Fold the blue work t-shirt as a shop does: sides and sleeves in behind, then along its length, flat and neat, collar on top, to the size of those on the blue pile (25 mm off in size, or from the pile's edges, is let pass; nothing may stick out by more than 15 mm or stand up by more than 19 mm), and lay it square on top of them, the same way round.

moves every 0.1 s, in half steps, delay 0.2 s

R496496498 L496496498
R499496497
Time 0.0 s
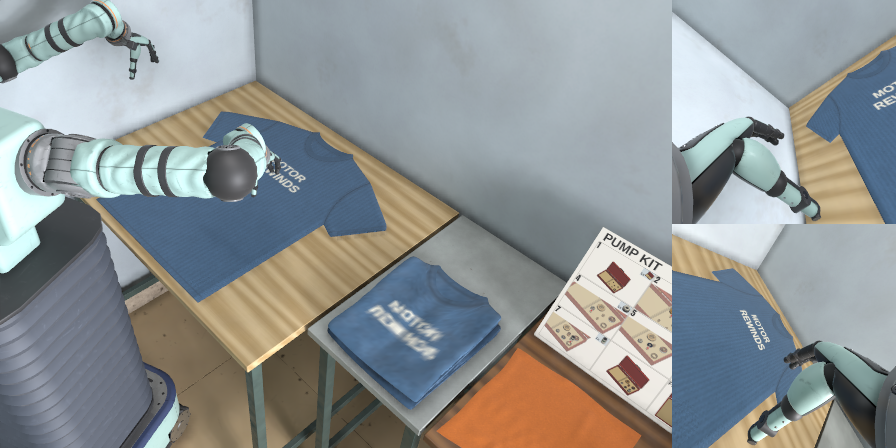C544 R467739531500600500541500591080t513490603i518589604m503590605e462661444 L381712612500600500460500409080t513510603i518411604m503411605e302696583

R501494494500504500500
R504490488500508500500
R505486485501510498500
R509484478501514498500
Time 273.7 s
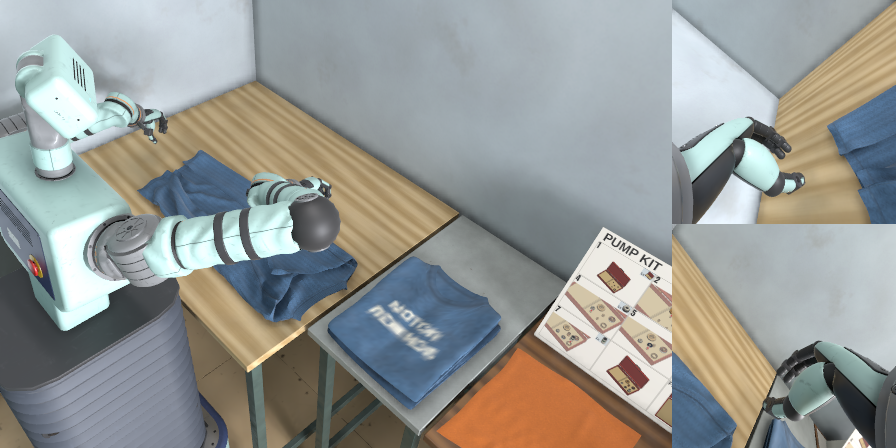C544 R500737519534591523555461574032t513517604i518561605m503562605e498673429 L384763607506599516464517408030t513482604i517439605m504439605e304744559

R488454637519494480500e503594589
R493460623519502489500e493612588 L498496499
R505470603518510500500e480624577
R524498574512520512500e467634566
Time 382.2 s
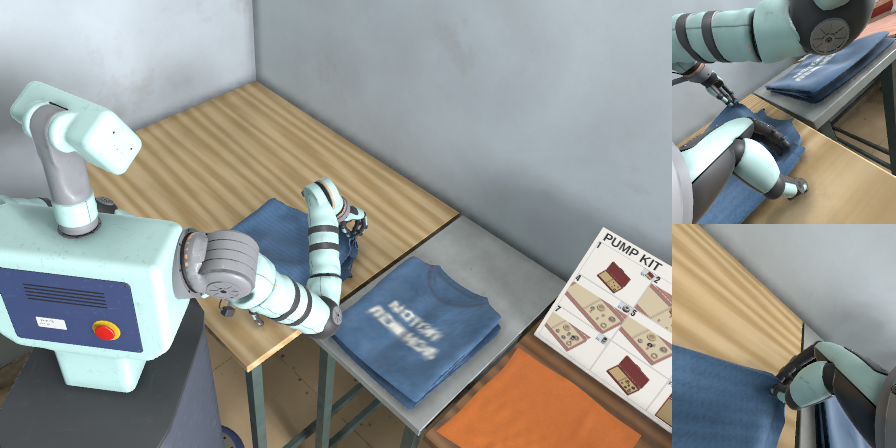C544 R522777526500600500588500548001t513535603i516547605m503548604e502760445 L474789468528595484418514445042t512488604i518433605m503433605e377740495

hold
L498498499
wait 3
Lt500498500i499501500
L500500500t501492500i499505500m500502500
L502500501t500496500i500504500m500504500
Rm501495498 L504498502t500494500i500504500m500502500
Lt500499500
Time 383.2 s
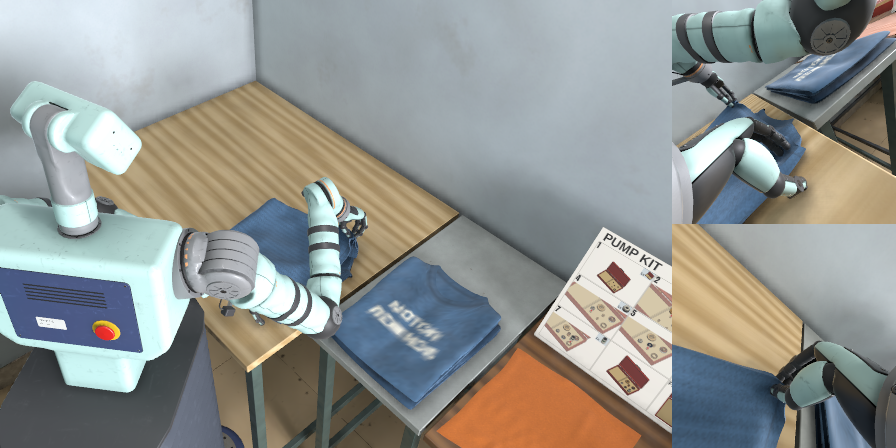C544 R522777526500600500588500548001t513535603i516547605m503548604e502760445 L475789468528595484418514445035t513484604i517436605m504435605e377740495

L502500501t500496500i500505500m500504501
L502500501i500504500m500504501
L502500501t500496500i500505500m500504501
Lt500497500m500504500
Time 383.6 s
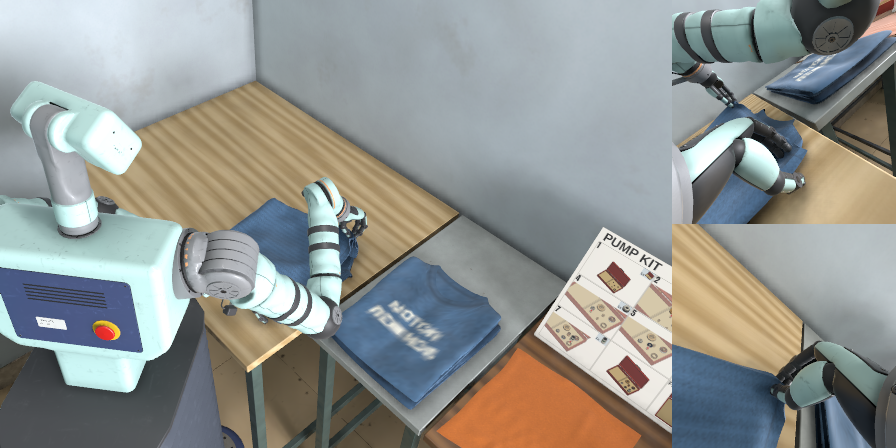C544 R522777526500600500588500548001t513535603i516547605m504548605e502760445 L476789469528595484418514445028t513481605i518441605m504439605e378740495

L501500498t500496499i500503499m500501500
L503500499t500499500i500502500m500501500
L502502501t500496500i500504500m500504500
L502500501m500503501
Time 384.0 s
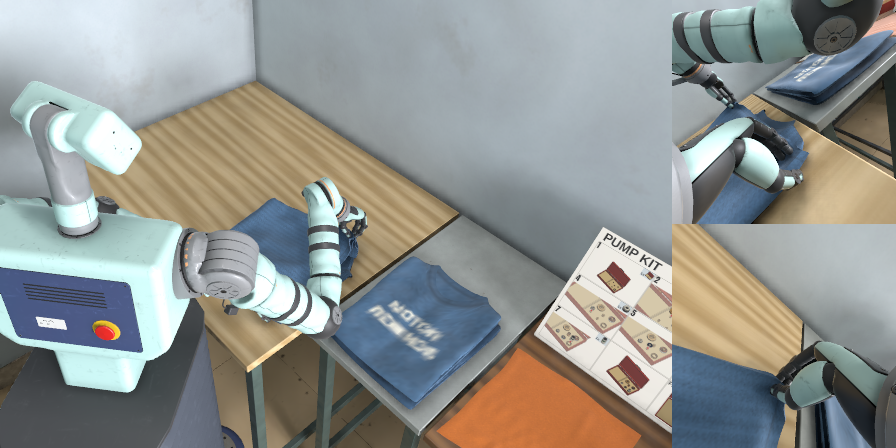C544 R522777526500600500588500548001t513535603i516547605m504548605e502760445 L476789469528595484418514445022t513477604i518444605m504442605e378739495

Lt500496500i500505500m500503501
L500500500t500496500m500503501
L500500500t500496500i500505500m500504501
L503500499t500496500
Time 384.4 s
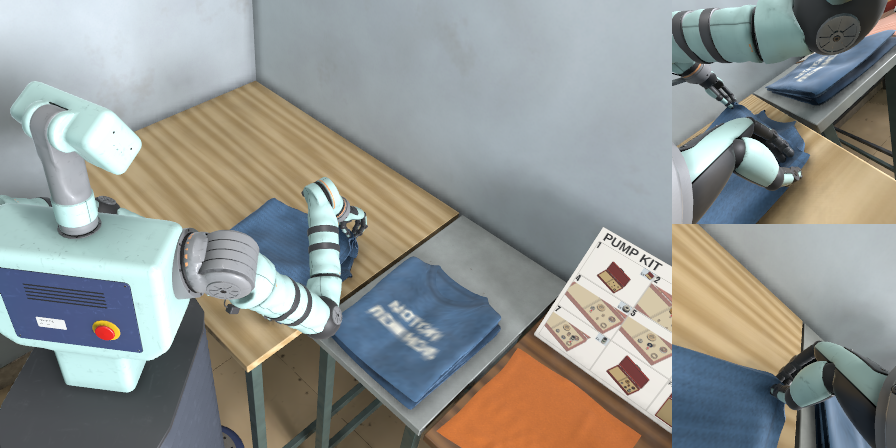C544 R522777526500600500588500548001t513535603i516547605m504548605e502760445 L477789470528595484418514445014t513474604i518448605m504446604e378739495

Lt499496500i500505500m500504501
L500500500t499495500i500505500m500504500
L500500500t499495500i500505500m500504500
Lt500495500i500506499m500499500
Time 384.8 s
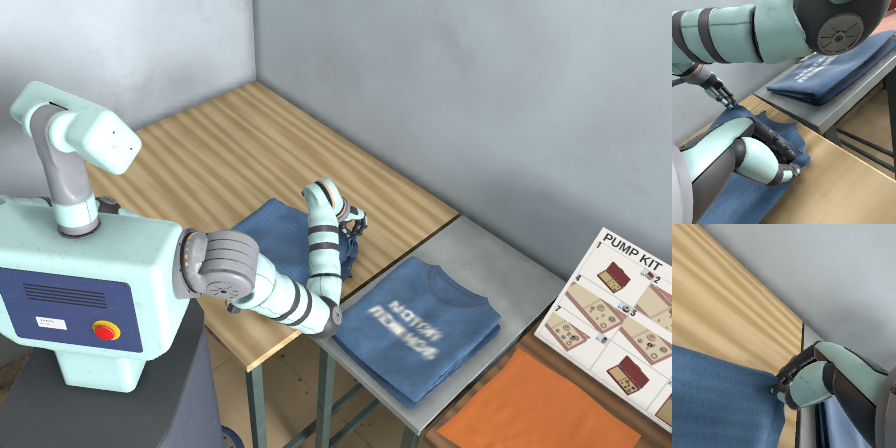C544 R522777526500600500588500548001t513535603i516547605m504548605e502760445 L478789470528595484418514445005t513470605i518454606m504450605e379739495

Lt500494500i500506499
L498502499t500493499i500506498
Lt500491499
Lt500490497m500501500
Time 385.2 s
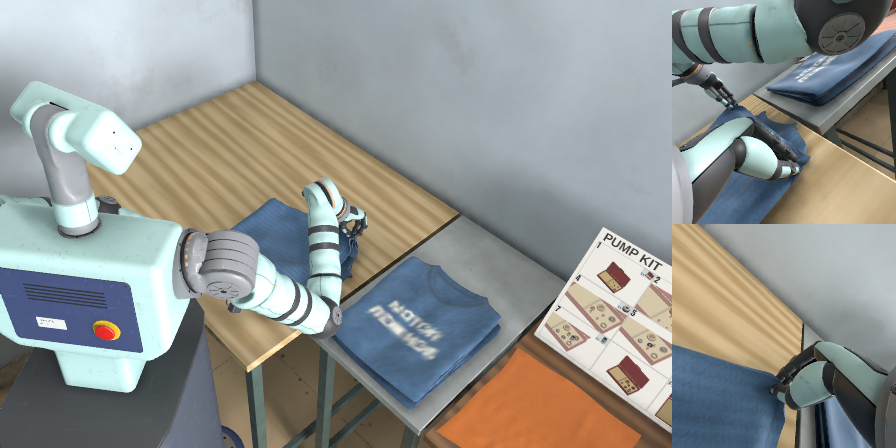C544 R522777526500600500588500548001t513535603i516547605m504548605e502760445 L478789470527595484418514445002t513468606i518457606m504450604e379739495

Lt501484494i499508497m500503500
Lt503476490i498514494m500507498
Li497515493
hold
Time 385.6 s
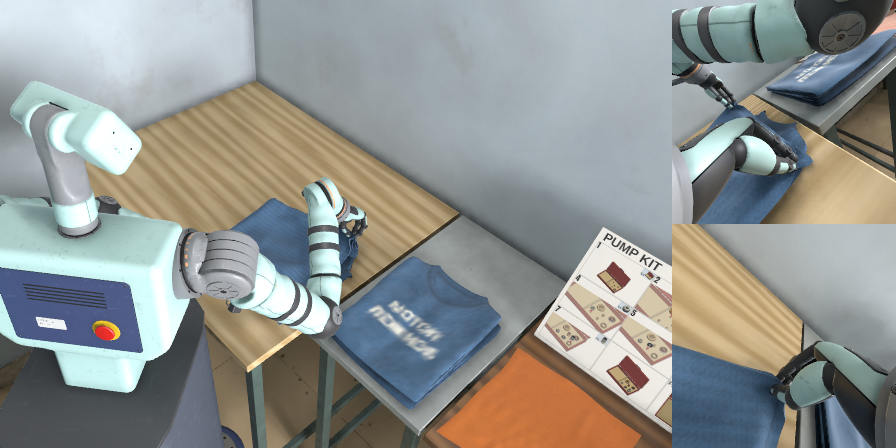C544 R522777526500600500588500548001t513535603i516547605m504548605e502760445 L478789471527595484418514445000t511462604i519458605m504451604e379739495

hold
L498494499497500501500
L496486503
L496474505498500504500
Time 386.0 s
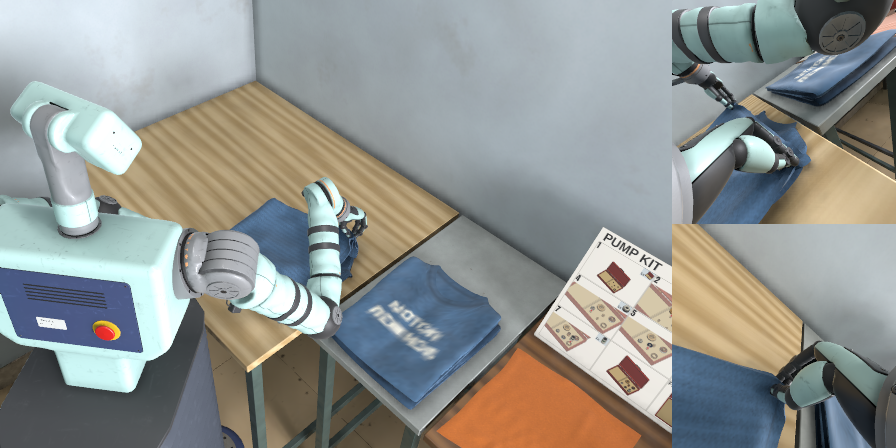C544 R522777526500600500588500548001t513535603i516547605m504548605e502760445 L478789470527595483418514445000t511456603i519463604m504452604e379738495

L495464506497500505500
L492462507
L494462508496500503500e500472518
L496470505
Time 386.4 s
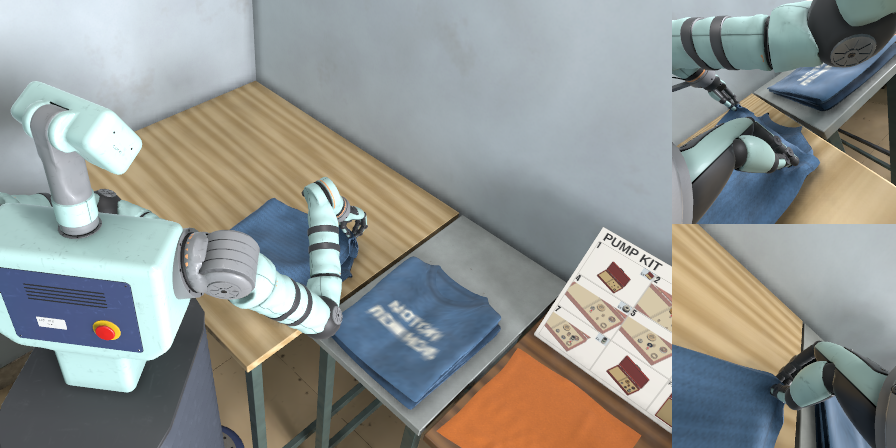C544 R522777526500600500588500548001t513535603i516547605m504548605e502760445 L477782472525595482417511445000t511456603i519463604m503452604e379735498

L496478503499500502500
Lt504490495i498506497m500504499
hold
hold
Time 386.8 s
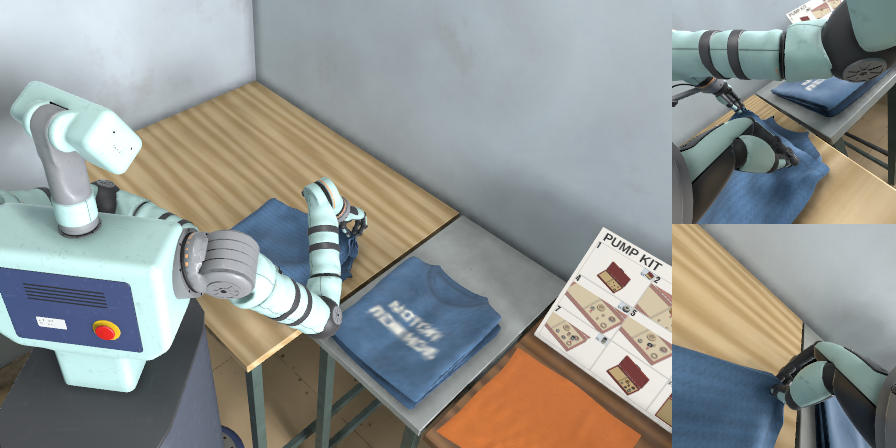C544 R522777526500600500588500548001t513535603i516547605m504548605e502760445 L477778473523595480417509445000t511456603i519462604m503452604e379731500

Lt504490495
Lt502498499i500502500m500501500
Lt502502500i501499500m500499500
Li501499501
Lt501501500
Lm500501500
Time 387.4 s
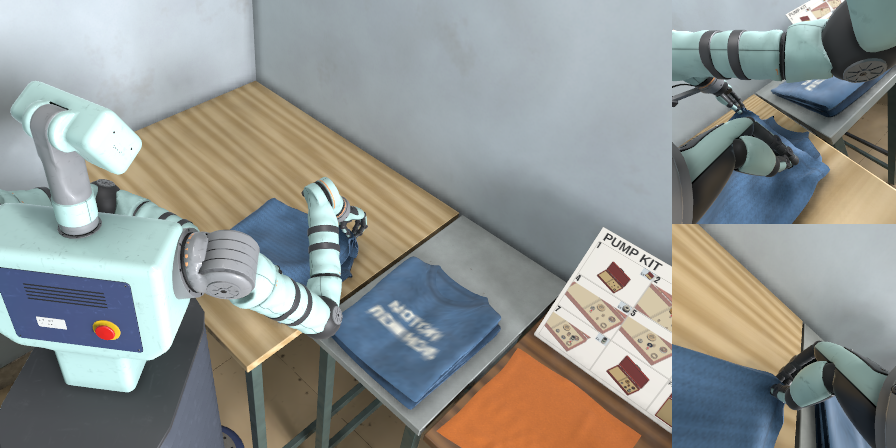C544 R522777526500600500588500548001t513535603i516547605m504548605e502760445 L477778473523595480417509445000t510458602i519461604m503451605e379731500

Lt501501500
hold
hold
hold
hold
hold
hold
hold
Li501499501
Lt501500500
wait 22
Lt500500499
hold
hold
hold
hold
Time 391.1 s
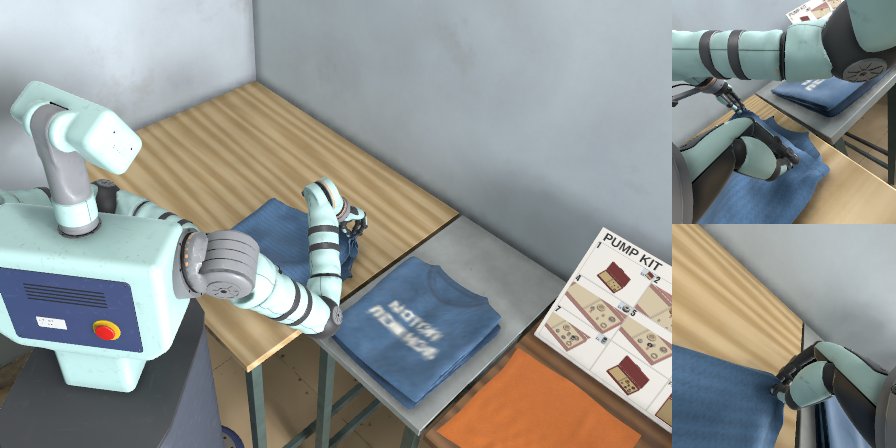C544 R522777526500600500588500548001t513535603i516547605m504548605e502760445 L477778473523595480417509445000t509460602i519462604m503452605e379731500

hold
hold
hold
hold
Lt501500501
hold
hold
Lt501500500
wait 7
Li500499500
hold
R498496499 L498496499
R498496504 L498496504t502499500 B498500500
R497496510 L498496508 B496500499
R497494514 L498496513 B494501498
R497494519500498500500 L500496518 B491501497
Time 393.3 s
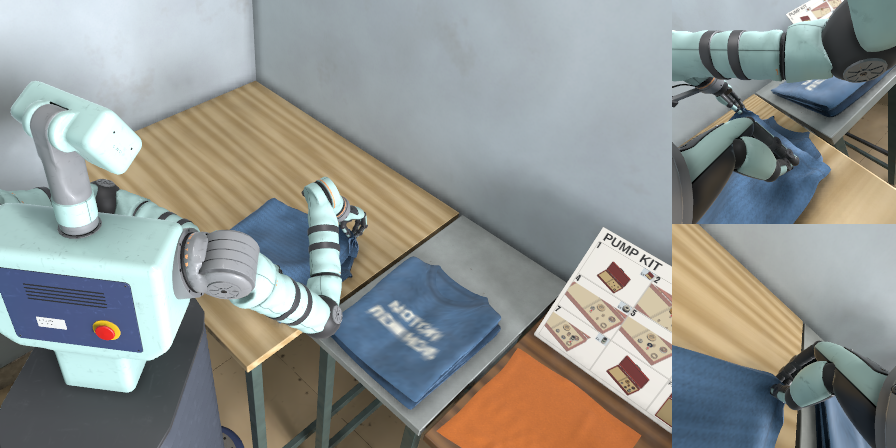C544 R522777527500600500588500548001t513535603i516547605m504548605e502759445 L477778474523595480417508445000t509460602i519463604m503452605e379731500

R497496525 L500496522500498500500t501499500 B489501496
R497496528 L501496525 B487502496
R498496530503498499500 L501498530500498500500 B486502496
R498494532 L499496529 B486501496
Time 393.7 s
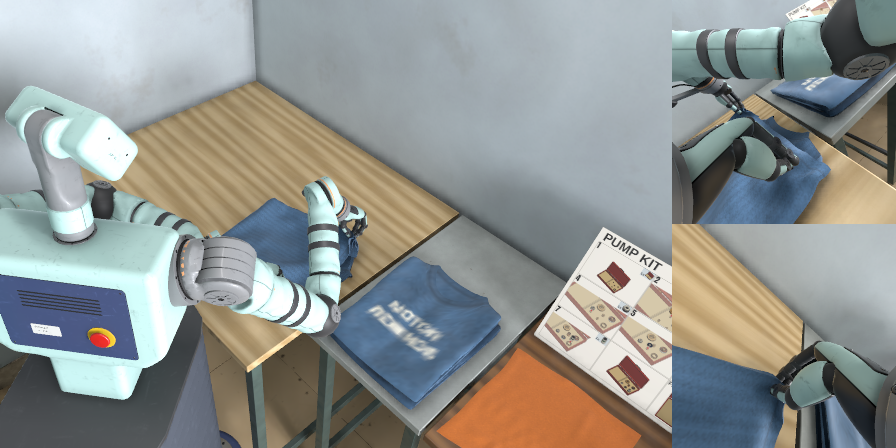C544 R522777527500600499588500547001t513535603i516547605m504548605e501758445 L477778473523595480417508445000t509460602i519463604m503452605e378730496

R498494532500498500500 L501496530 B486502496
R498496530 L501498530500498500500 B486502495
R497496528500498500500 L499498529 B487501496
R497494523 L500496522 B489501497
